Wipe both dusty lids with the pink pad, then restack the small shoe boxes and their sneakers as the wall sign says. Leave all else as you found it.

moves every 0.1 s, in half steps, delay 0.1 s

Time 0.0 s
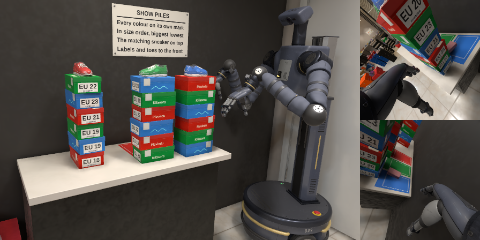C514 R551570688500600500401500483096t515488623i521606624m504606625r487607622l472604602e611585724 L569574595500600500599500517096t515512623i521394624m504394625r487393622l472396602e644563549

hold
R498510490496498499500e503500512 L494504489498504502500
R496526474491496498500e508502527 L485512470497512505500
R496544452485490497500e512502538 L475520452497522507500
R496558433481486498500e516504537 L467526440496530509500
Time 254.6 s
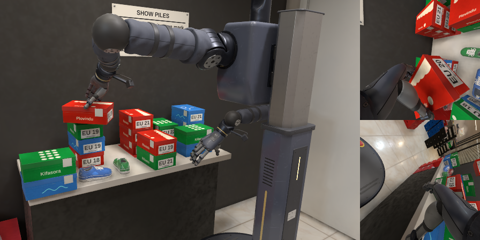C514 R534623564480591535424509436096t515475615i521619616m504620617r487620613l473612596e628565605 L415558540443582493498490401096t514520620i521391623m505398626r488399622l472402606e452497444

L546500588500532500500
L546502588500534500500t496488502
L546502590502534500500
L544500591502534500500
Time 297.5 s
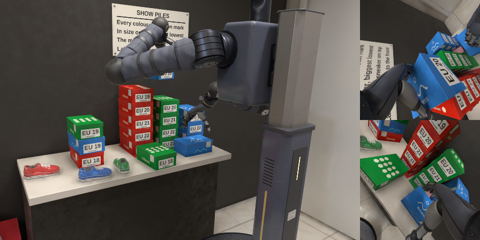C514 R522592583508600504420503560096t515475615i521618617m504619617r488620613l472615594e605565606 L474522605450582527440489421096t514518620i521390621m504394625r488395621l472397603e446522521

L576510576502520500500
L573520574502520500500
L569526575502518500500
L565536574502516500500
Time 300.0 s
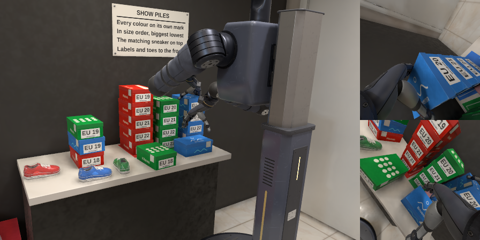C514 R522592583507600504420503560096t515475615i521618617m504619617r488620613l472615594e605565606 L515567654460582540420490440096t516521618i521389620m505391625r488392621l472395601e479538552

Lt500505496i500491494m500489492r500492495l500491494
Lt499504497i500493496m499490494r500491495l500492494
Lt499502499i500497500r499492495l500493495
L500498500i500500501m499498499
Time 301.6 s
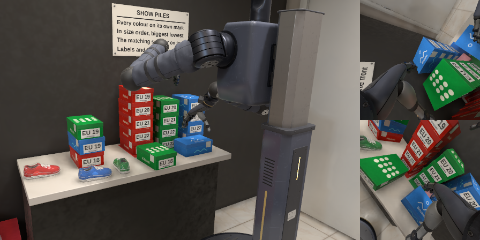C514 R522592583507600504420503560096t515475615i521618617m504619617r488620613l472615594e605566606 L477543626462585536420489441096t515526616i521382616m504381617r487380613l472384593e452529529

L416478442
L416480442496500499500
L416482440496500499500
L414482441497500497500
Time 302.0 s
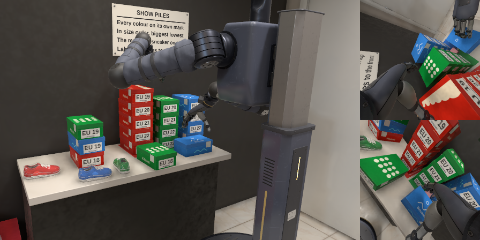C514 R522592583507600504420503560096t515475615i521618617m504619617r488620613l472615594e605566606 L458538613464587534419489442096t515526616i521382616m504381617r487380613l472384593e445526515

L414484443497500497500
L414486443
L414490443498500498500
L414496443497500497500
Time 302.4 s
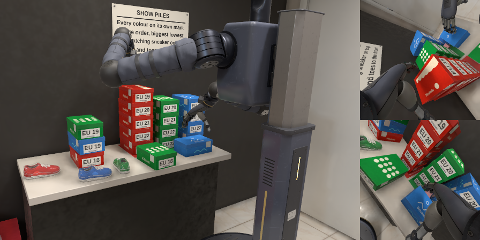C514 R522592583507600504420503560096t515475615i521618617m504619617r488620613l472615594e605566606 L436535598466588533419490443096t515526616i521382616m504381617r487380613l472384593e441523503

L414506441497500497500
L414516441
L418530444498500498500
L427546444497500497500
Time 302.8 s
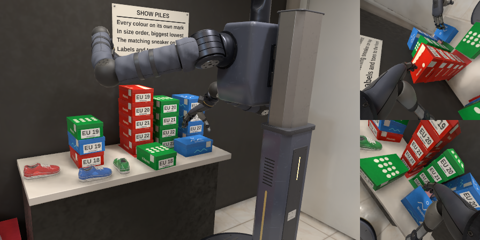C514 R522592583507600504420503560096t515475615i521618617m504619617r488620613l472615594e605566606 L420539586468589532418491443096t515526616i521382616m504381617r487380613l472384593e440522493

L433558447
L440566448498498498500
L446572450e505508466
L451578451498498500500
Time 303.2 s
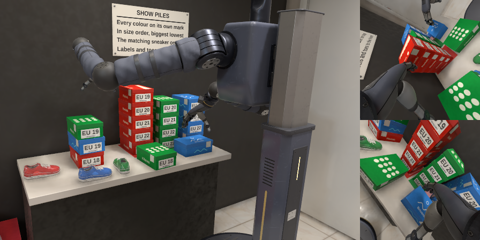C514 R522592583507600504420503560096t515475615i521618617m504619617r488620613l472615594e605566606 L406553575470590531419492443096t515526616i521382616m504381617r487380613l472384593e441524486

L455580452496496501500
L460578457
L468564466498498500500
L480546476
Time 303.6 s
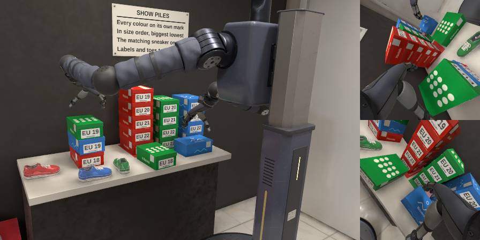C514 R522592583507600504420503560096t515475615i521618617m504619617r488620613l472615594e605565606 L397570565469591529420491441096t515526616i521382616m504381617r487380613l472384593e443528482

L491522488498500500500
L497506497
hold
hold
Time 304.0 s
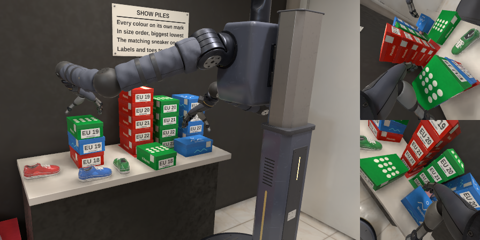C514 R522592583507600504420503560096t515475615i521618617m504619617r488620613l472615594e605565606 L396573563469591528420491441096t515526616i521382616m504381617r487380613l472384593e443529482

L502522502
L502544502t500497501i500503502m500504503r500504503l500504503
L500546500t500494503i500504503m500505504l500505504
L500538498m500505504r500504503
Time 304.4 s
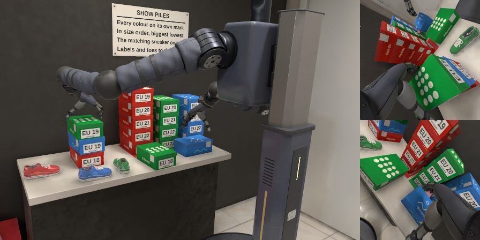C514 R522592583508600504420503560096t515475615i521618617m504619617r488620613l472615594e605565606 L396581563469591528420491441096t515522617i521384618m504384621r487384616l472388597e444531483

L500526500i500504503m500506503r500505503l500506504
L500516500i500505503m500506503r500505503l500505504
L502508500i501500500m500506503r500505503l500505504
Lt501503498m500505502r500505503l500504503
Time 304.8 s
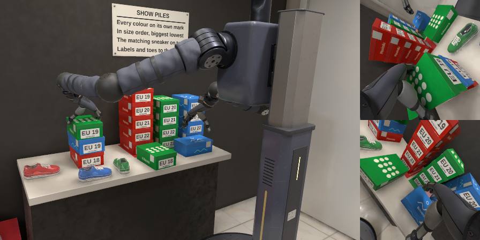C514 R522592583507600504420503560096t515475615i521618617m504619617r488620613l472615594e605565606 L396584564469591528420491441096t514521618i521387620m504391624r488389619l472393601e444533484

Lm500505502r500505502l500505503
Lt501501499i500501500m499500500l500502501
Lt500492503i500504502m500501500
Lt500485506i499507503m500503500
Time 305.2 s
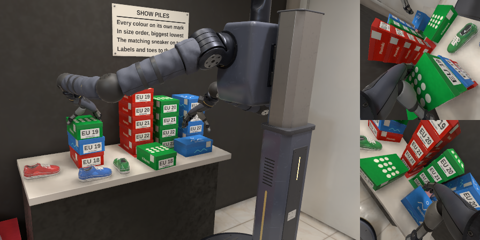C514 R522592583507600504420503560096t515475615i521618617m504619617r488620613l472615594e605566606 L396584564469591528420491441096t514522617i521387620m504392625r487393621l472397603e444533484

L498498500t500481506i499509503m501505501r500504501
L500490502t500485504m501507501r500502501
L503480503t500488503i500509503r500503501
L506456509t498490502m500509501r500505501
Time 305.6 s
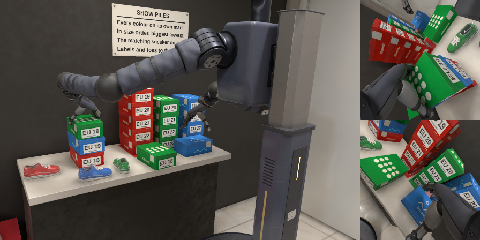C514 R522592583508600504420503560096t515475615i521618617m504619617r488620613l472615594e605566606 L396581564469591527420490441096t516514621i521388620m504391624r487392621l472397603e444532483

L511430514t496491501
L519410521e487468499
L524404528e487466505
L528404533t495492501r501504501
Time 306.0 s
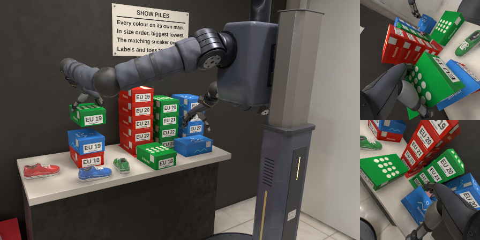C514 R522592583507600504420503560096t515475615i521618617m504619617r488620613l472615594e605565606 L400565568469591528420490441096t516514621i521389620m504392624r487392621l472397603e442526483

L532406536
L539410541
L546416543
L551422546
